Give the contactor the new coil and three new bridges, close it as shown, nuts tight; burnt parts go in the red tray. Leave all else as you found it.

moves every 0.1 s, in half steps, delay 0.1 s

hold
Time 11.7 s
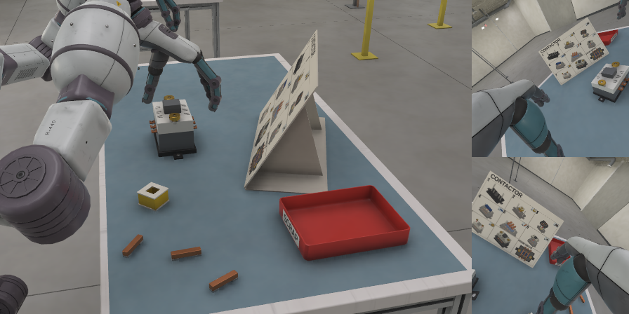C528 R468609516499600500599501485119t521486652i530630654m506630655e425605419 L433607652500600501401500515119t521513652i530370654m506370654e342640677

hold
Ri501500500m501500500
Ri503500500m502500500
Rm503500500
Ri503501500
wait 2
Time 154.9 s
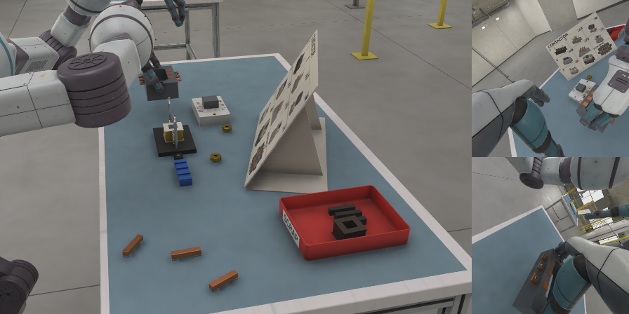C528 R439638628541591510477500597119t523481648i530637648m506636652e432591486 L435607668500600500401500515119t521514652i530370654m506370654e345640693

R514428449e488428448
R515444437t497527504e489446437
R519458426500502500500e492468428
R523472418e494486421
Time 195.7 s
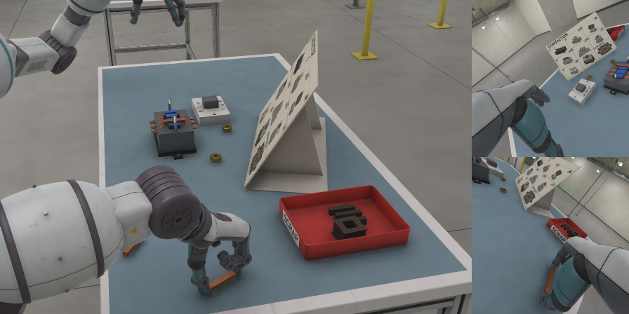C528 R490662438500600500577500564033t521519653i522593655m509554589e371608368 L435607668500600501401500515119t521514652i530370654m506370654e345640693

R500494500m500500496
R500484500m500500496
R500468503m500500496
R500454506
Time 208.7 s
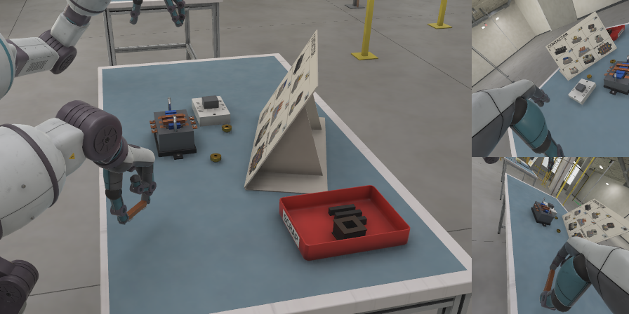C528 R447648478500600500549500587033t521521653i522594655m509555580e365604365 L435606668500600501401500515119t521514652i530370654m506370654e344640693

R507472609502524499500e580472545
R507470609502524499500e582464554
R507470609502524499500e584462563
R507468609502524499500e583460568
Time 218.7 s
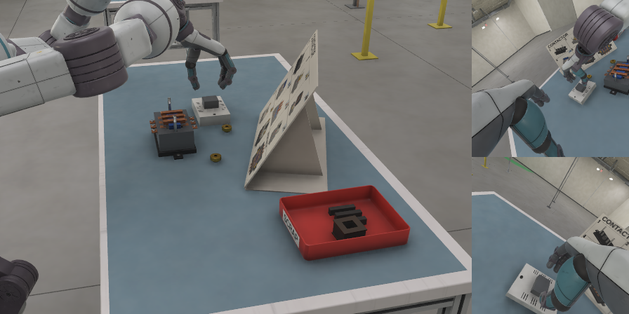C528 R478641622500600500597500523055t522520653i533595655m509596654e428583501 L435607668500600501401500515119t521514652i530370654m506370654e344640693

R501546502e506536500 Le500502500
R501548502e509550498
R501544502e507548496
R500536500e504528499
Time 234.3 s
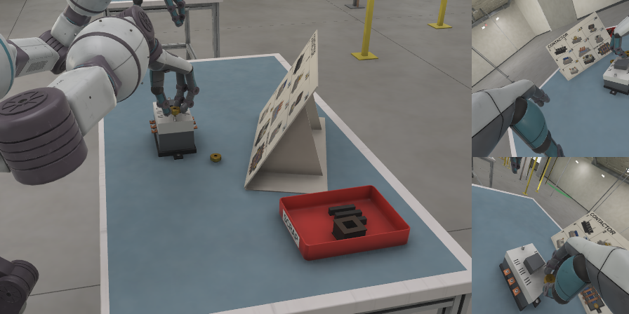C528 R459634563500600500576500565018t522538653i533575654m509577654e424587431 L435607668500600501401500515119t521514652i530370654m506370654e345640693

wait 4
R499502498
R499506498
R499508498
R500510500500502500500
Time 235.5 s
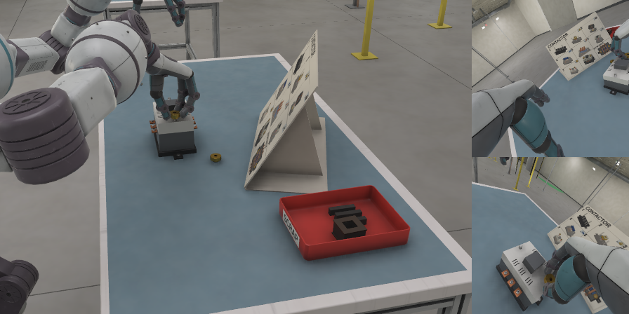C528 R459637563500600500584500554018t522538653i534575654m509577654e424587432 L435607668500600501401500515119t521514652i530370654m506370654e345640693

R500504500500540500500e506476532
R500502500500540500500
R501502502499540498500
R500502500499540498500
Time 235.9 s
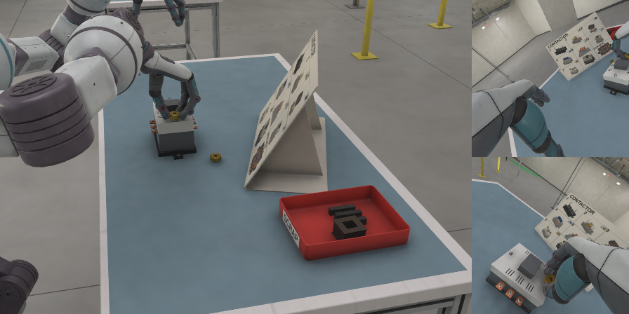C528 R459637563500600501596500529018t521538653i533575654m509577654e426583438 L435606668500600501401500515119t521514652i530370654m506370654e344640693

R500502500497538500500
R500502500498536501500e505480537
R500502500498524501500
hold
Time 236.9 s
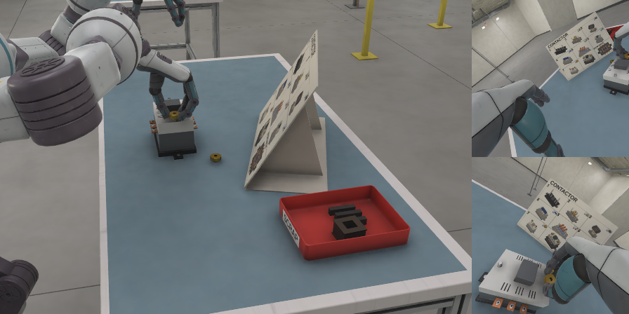C528 R459637563500600500600500501018t522538653i534575654m509577654e427579447 L435607668500600501401500515119t521514652i530370654m506370654e345640693

R500500500500478500500
R500498497500472500500t500500499i500501500m500501500
R500496500500472500500t500499500i500501500m500501500
R495496512500480500500t500495500i500506500m500505500
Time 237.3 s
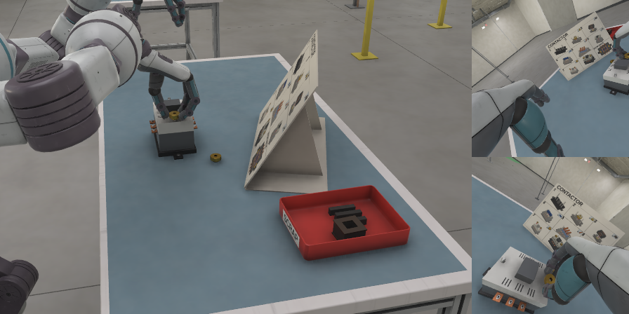C528 R459637563500600500599500514021t522536653i534577655m509579654e427581443 L435607668500600500401500515119t521514652i530370654m506370654e345640693

R486498524t500492500i499512499m500509500
R471500522i500510500e503494513
R460500505t500496500m500506500e498490504
R478500477e492494475
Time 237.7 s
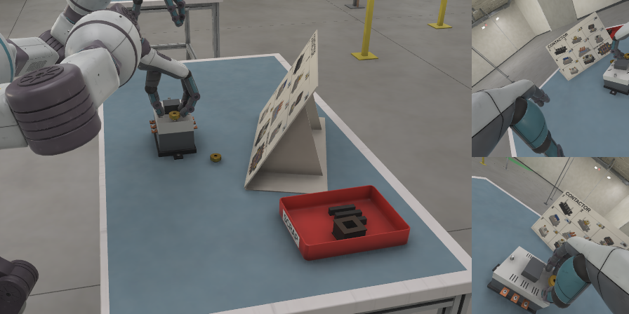C528 R456637567500600500598500522038t522529653i533587654m509588655e427581444 L435607668500600501401500515119t521514652i530370654m506370654e344640693

R503502453m500496499e488506455
R513502437m500490498e483506439
R511504439501502502500m500489498e482510442
R542502470i498492499m500496499e494508477
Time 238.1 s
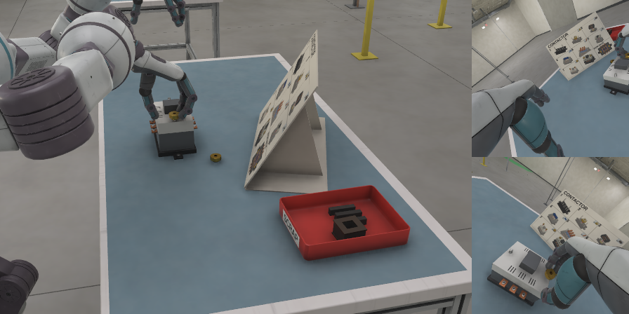C528 R455636560500600500597500523045t522527653i536595655m509591655e425581437 L435607668500600500401500515119t521514652i530370654m506370654e344640693

R571502511i498489499m500499500e508510516
R554500543i499495499m500501500e516502544
R511504556i499500500
R489500561i500502500
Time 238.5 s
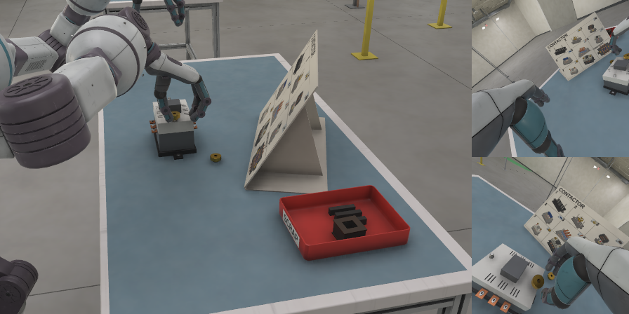C528 R465637559499600500598501522039t521527653i534586654m509587654e425583438 L435606667500600501401500515119t521514652i530370654m506370654e344640693

R485498560t506505500
R458500528t508510499e504490523
R429502487t505510499e493486488
R447500456t501502500e487492459
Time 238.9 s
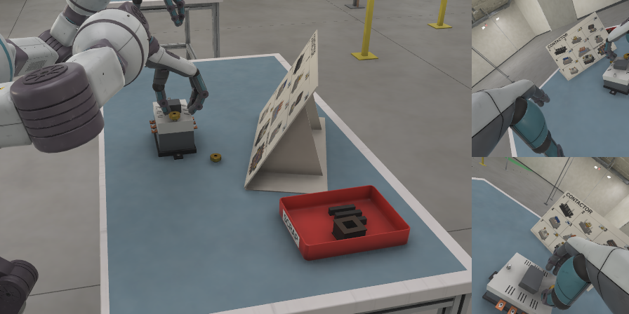C528 R460637569499600500598500522040t521527653i533588654m509588654e428582447 L435607668500600501401500515119t521514652i530370654m506370654e344640693

R488498442t499499501e485500448
R509502435i500499500
R512502440t499499500m499490498
R542504472i498491499
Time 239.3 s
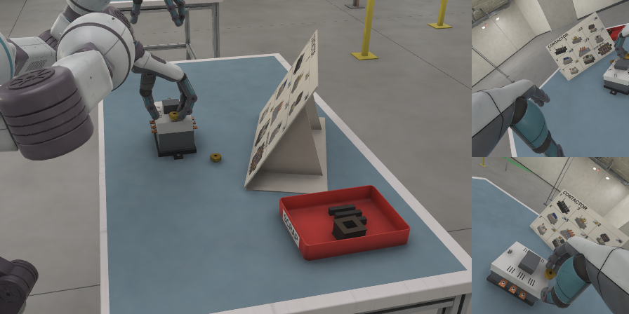C528 R455636560501600501598499522044t522528654i535595655m509590654e425581437 L435606668500600500401500515119t521514652i530370654m506370654e344640693

R571500511i498489499m500500501
R554500543m500501501e516500547
R511502556i501500500e515494552
R487500563i501502500m500501500e515490558
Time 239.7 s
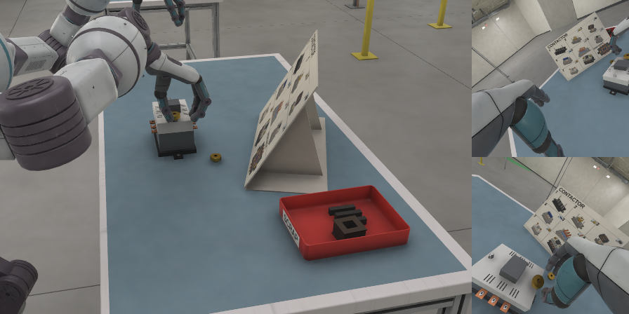C528 R465637559499600500598501522038t522528653i533586654m509587655e425583438 L435606667500600501401500515119t521514652i530370654m506370654e344640693

R483500561
R459500529t510509500
R429506487t506509499e493490482
R447500453t501502500
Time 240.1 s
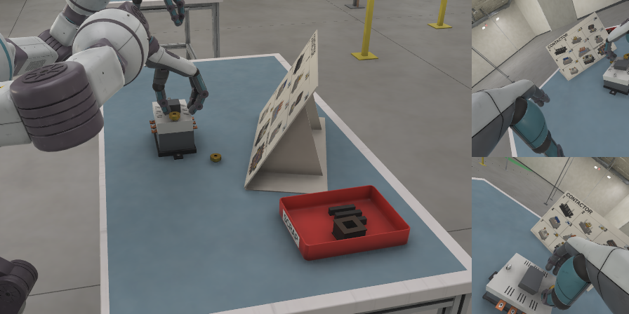C528 R460637570499600500598501522041t521527653i534588654m509588655e428582447 L435607668500600501401500515119t521514652i530370654m506370654e344640693

R488498442t498499500
R507502437m499492498
R511502441m499490497
R542502472i497491499m500496499e493504480
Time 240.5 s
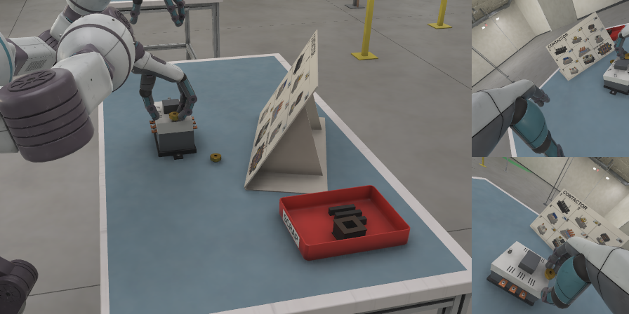C528 R455637560501600501598499522044t522528653i536595655m509590655e425582437 L435607668500600500401500515119t521514652i530370654m506370654e344640693

R571500511i497489499m500500501e508504522
R553498542m500502501e516500547
R511500556i501500500e515494552
R489500561i501502500
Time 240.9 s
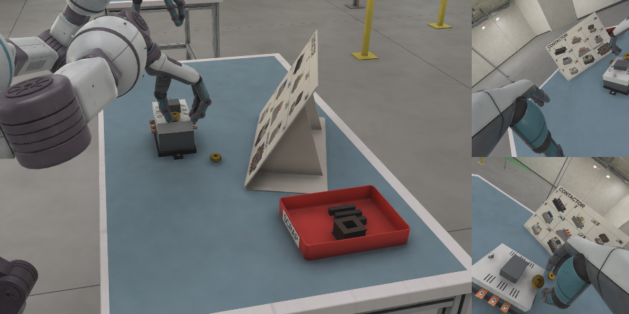C528 R465637559499600500598501522038t521528653i533586654m509588655e425583438 L435606667500600501401500515119t521514652i530370654m506370654e344640693

R485500560t507504500
R458502528t509509500
R427504488t506509500e493488485
R447500456t501502500
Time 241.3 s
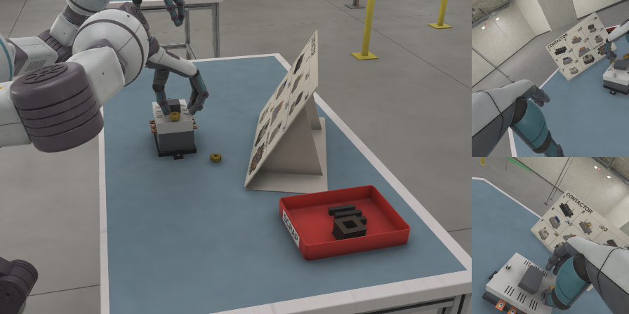C528 R460637569499600500598501522041t521526653i534588654m509588655e428582447 L435607668500600501401500515119t521514652i530370654m506370654e344640693

R488498442t499500500
R509500435m499492498
R511502441m499490497
R542502472t499499500i498491499m500496499e494506477
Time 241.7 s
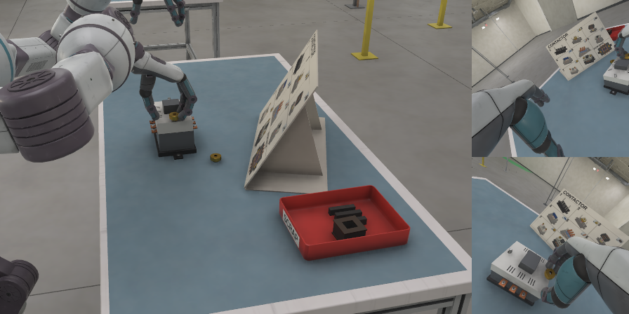C528 R455637560501600501598499522044t522529653i536596655m509590655e425582437 L435607668500600500401500515119t521514652i530370654m506370654e345640693

R573502512i498489499m500499500e508506519
R554500543m500501501e516498547
R511502556i500500501
R488500560i500502500m500501500
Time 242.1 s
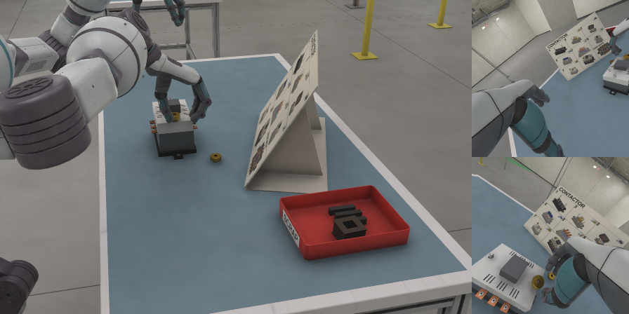C528 R465637559499600500598501522038t521528653i533586654m509587654e425583438 L435606667500600501401500515119t521514652i530370654m506370654e345640693

R484500558t508504500
R456500529t510510500
R429502489t507510499e493486485
R447500456t501502500
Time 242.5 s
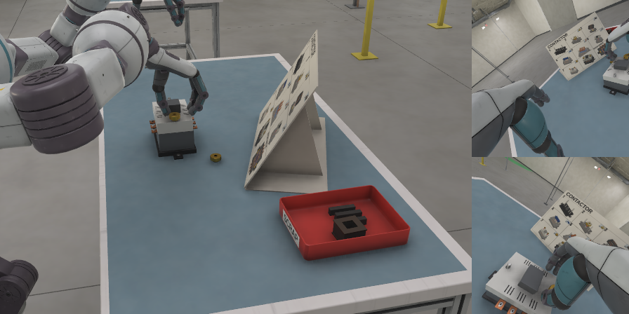C528 R460637569499600500598500522041t522526653i533588654m509588654e428582447 L435607668500600501401500515119t521514652i530370654m506370654e344640693

R489498447t498499500i500497500
R509502461
Rm499490498
R499502496m500494499
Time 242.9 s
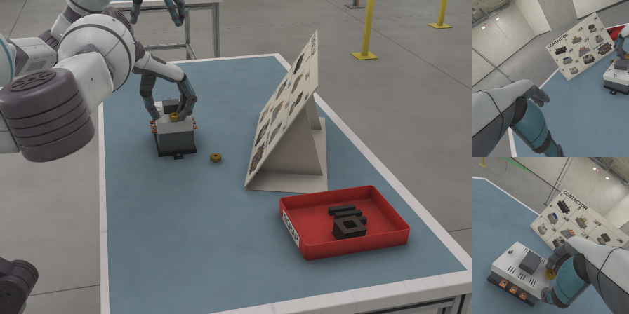C528 R455637561501600501598499522043t522529653i535593655m509591655e426582439 L435606668500600501401500515119t521514652i530370654m506370654e344640693

Ri499493499
hold
R497502484i498492499
R496502461i498491499
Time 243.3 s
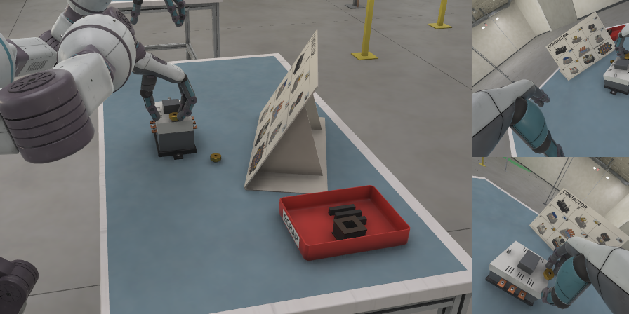C528 R455637561500600501598500522041t521528653i535593655m509587654e425582438 L435607668500600500401500515119t521514652i530370654m506370654e344640693

R519502461i497489498m500499499e488500463
R560502491i497485498m500502500
R567500527i498489498m500503501
R531504552i500501500
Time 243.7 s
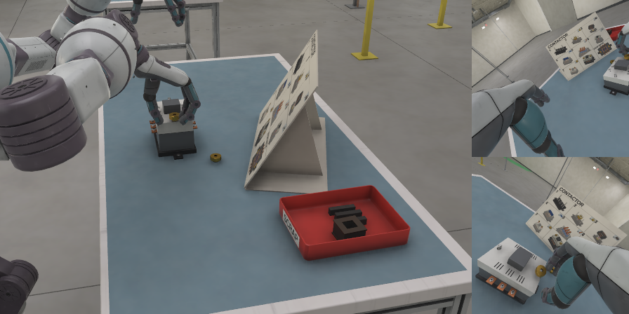C528 R460637556500600501598500522036t521528653i533584654m509585654e424582434 L435606667500600501401500515119t521514652i530370654m506370654e344640693

R496502561i501505501
R489498564i502506501e514490561
R473500546t510507501
R438502510t509511500
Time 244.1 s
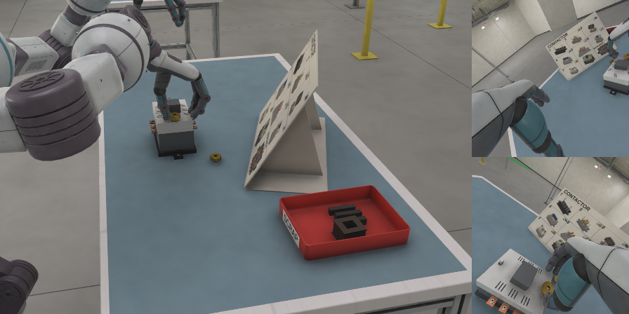C528 R463637566499600500598501522047t515519653i533586654m509588655e427583444 L435606667500600501401500515119t521514652i530370654m506370654e344640693

R433504470i500501500
R469500448t500501499e486498452
R501500439t498499500i500495500e483502446
R506502435t498498500i500499500m499491498e480500439
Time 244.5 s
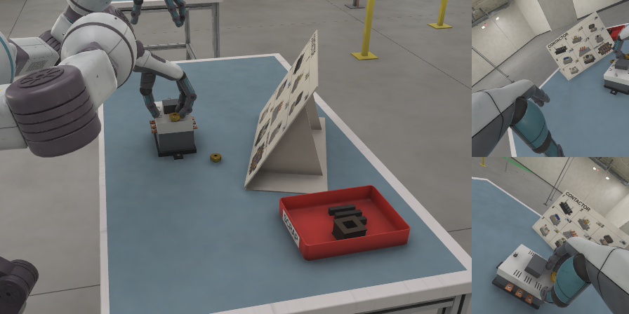C528 R454637564501600501598499522042t524530653i534589655m510596656e426582441 L435607668500600500401500515119t521514652i530370654m506370654e344640693

R524500454m500493498
R563500491i497489498m500499499
R568502529i498491499
R531502552i500498500
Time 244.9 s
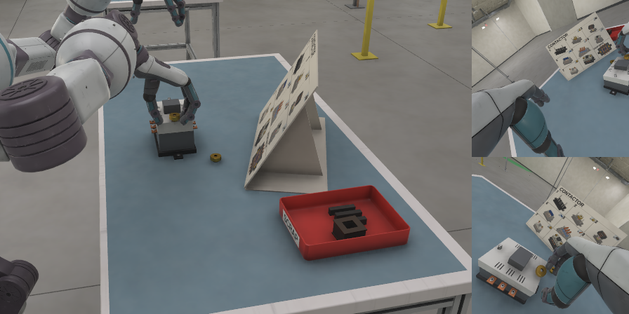C528 R460637556500600501598500522039t522528653i534589654m509587654e424583434 L435606667500600501401500515119t521514652i530370654m506370654e345640693

R495502562i500501501e515490555
R489498564
R473498546t509507500
R438504507t508511500e498492501
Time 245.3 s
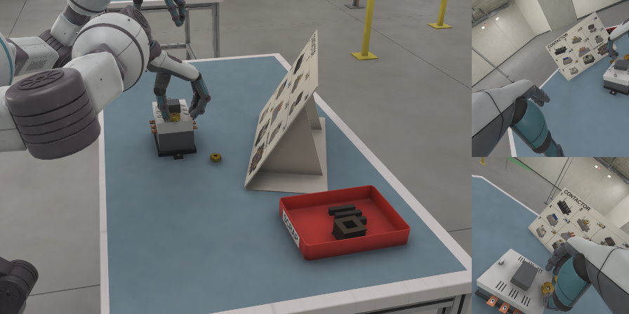C528 R463637566499600500598501522048t516519654i533587655m509588654e427582444 L435606667500600501401500515119t521514652i530370654m506370654e344640693

R433504470t503505500
R471498446t499501500
R501498439t498499500i501498499
R507502434m499490499
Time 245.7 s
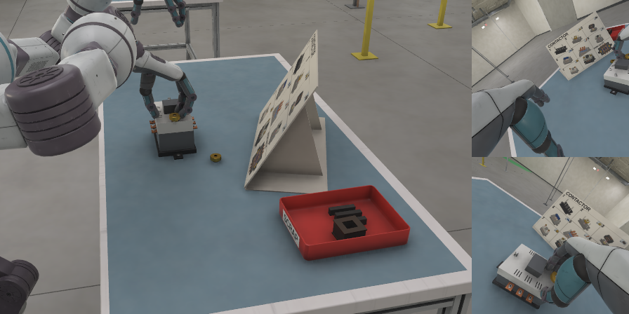C528 R454637564501600501598499522042t523529653i533588655m510597656e426582441 L435607668500600500401500515119t521514652i530370654m506370654e345640693

R524502454m499493499e487504459
R563500491i497488499m500499500e500500500
R567498530i498490499
R531502552i499498500
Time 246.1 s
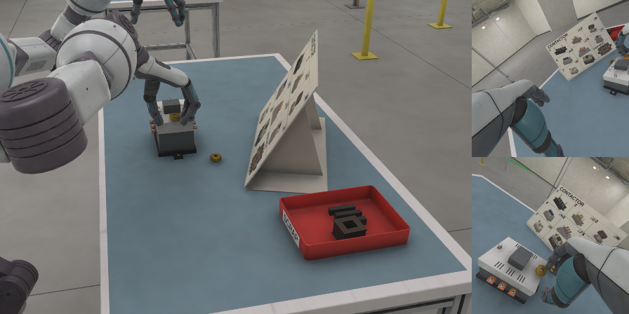C528 R460637556500600501598500522039t522528653i534589655m509586654e424583434 L435606667500600501401500515119t521514652i530370654m506370654e344640693

R496504561i500502500m500501500
R490500563
R472500547t510506500e509490542
R437500511t513512500e498484507
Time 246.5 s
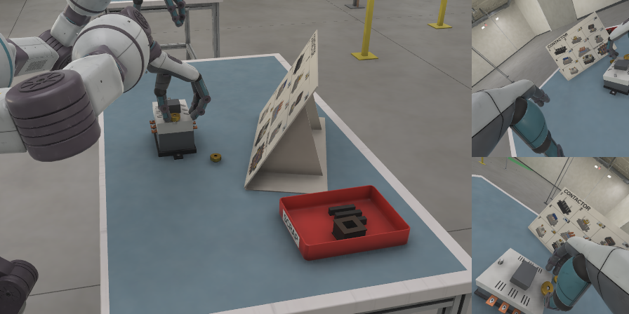C528 R463638566499600500598501522048t512519653i533588654m509588654e427584444 L435606667500600501401500515119t521514652i530370654m506370654e344640693

R433502473t505506499
R470498449t500501500
R503500438t498499500i500497500
R508502431m498489498
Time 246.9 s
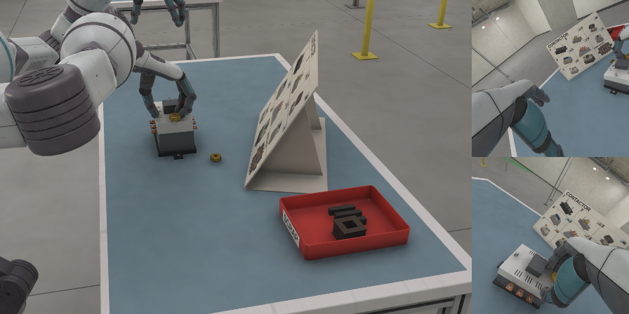C528 R454638565501600501597499522043t524529653i533589655m511597656e427582442 L435607668500600500401500515119t521514652i530370654m506370654e344640693

R526502450m499491498e485502458
R565502487i497489498m500496499e500502500
R568498529i498491498m500501500
R531500552i500498500
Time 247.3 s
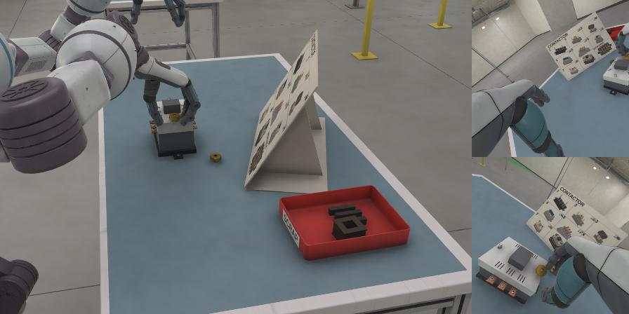C528 R460638556500600501598500522038t522528653i534589655m509586654e424583434 L435606667500600501401500515119t521514652i530370654m506370654e344640693

R495500562i500501501
R489500564e514490561
R472500547t511505500
R436502514t515510500
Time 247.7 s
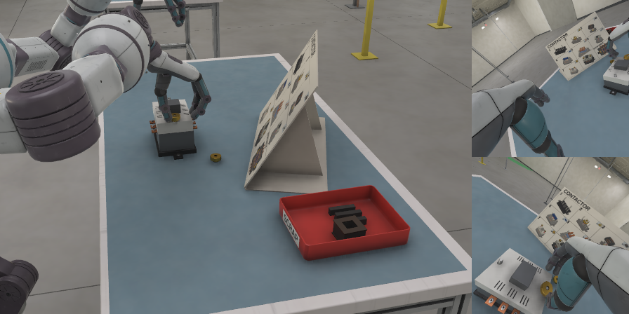C528 R463637565499600500598501522048t510520653i533588655m509588654e427583444 L435606667500600501401500515119t521514652i530370654m506370654e345640693

R433504476
R470500449t500501500
R500498438e482500442
R506500432m499490498e480502439
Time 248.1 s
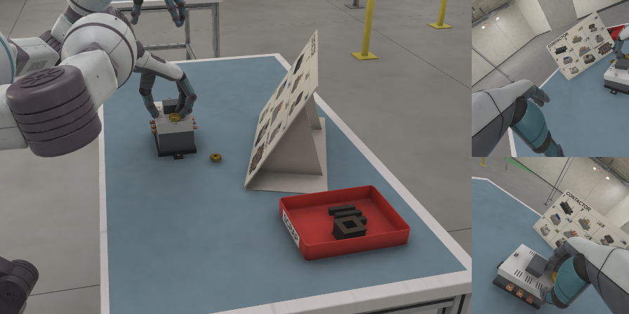C528 R454638565501600501598499522043t524529653i533589655m510597656e427582442 L435607668500600500401500515119t521514652i530370654m506370654e344640693

R525500453t499499500m500492498e487504459
R565500490i497488498m500497499e502508499
R569500526i498490498m500501500e513504534
R531502550i500498499m500502501
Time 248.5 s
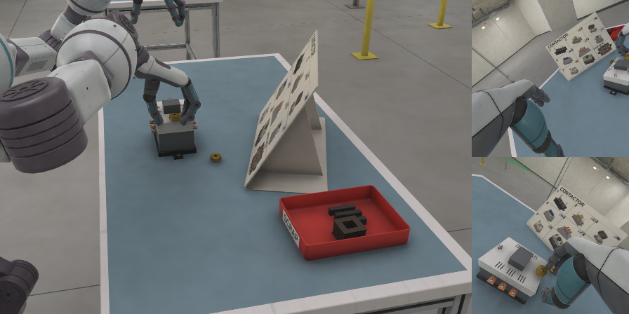C528 R460638556500600501598500522039t522528653i534589655m509586654e424583434 L435606667500600501401500515119t521514652i530370654m506370654e345640693

R496500561i500501500
R489498564
R485500541t510505501
R475504495t514511501e495492488
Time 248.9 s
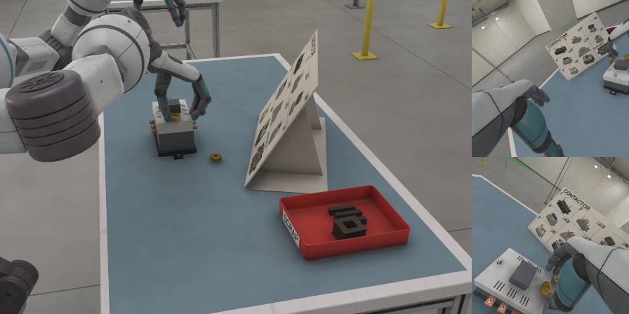C528 R463638565499600500598501522048t510519653i533587654m509588654e427583444 L435606667500600501401500515119t521514652i530370654m506370654e345640693

R475506464t507509500e488494461
R483500467t501502500
Rt498499500
R500500500
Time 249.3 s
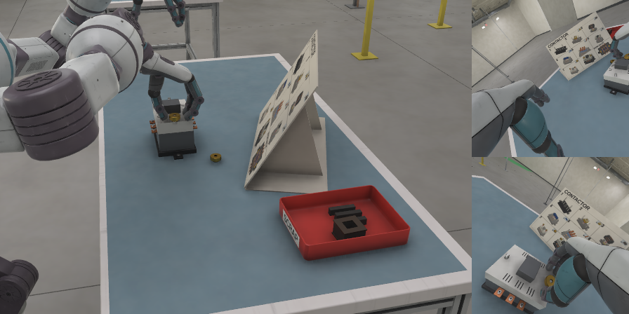C528 R459638563500600500598500522037t525530653i533587654m509588655e426583441 L435607668500600500401500515119t521514652i530370654m506370654e344640693

hold
hold
hold
hold
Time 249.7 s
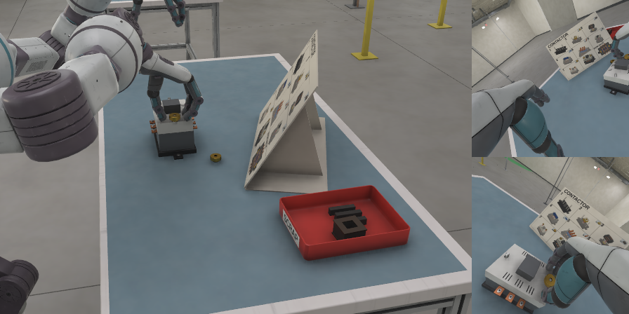C528 R459638563500600500598500522039t522528653i533587654m509588655e426583441 L435607668500600500401500515119t521514652i530370654m506370654e345640693

R502500499
hold
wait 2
R500500500500484500500t500504500i501498501m500496500
R500500500500468500500t500506500i501497501m500495500
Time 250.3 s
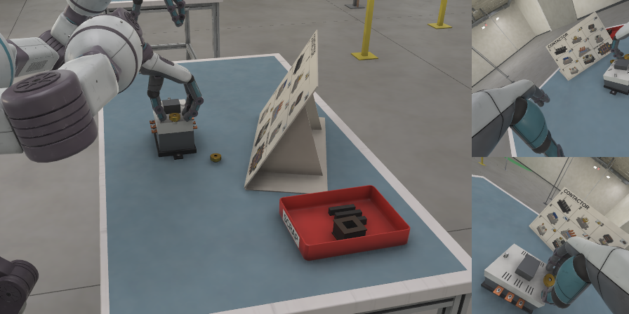C528 R459638563500600500598500522039t522528653i533587654m509588655e426583440 L435607668500600501401500515119t521514652i530370654m506370654e345640693

R499500498500460500500i500496500m500495500
R499500498500462500500t500505500i500493500m500495500
R500500500500474500500t499504500i500493500m500495500e495510478
Rt499504500m500495500
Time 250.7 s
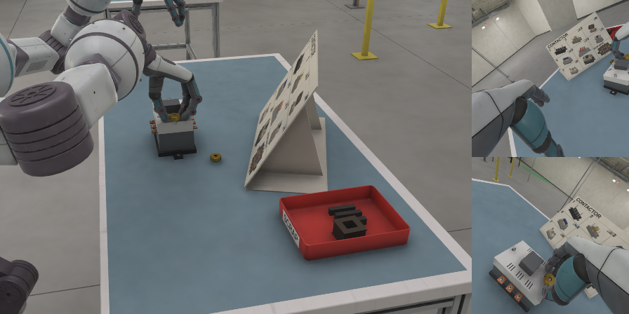C528 R459638563500600500590500544028t522534653i534583655m509582655e425586435 L435607668500600500401500515119t521514652i530370654m506370654e345640693

Rt500505500i500494500m500495500
R500500500501504502500t500500499i500493500m500495500
R500500500501518502500i500493500m500499500
R500502500500532500500t501508498i499496498m500497498
